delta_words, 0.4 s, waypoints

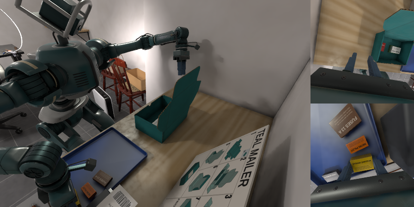R -246 494 198, 0 100 0, 62 0 -78, 55. L 157 327 792, 7 94 -33, -61 -22 -76, 34. Base. Camera 512, 1 56 83, 100 -1 0

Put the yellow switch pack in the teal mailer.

R right 1 up 60 away 1 close 10 B500500500
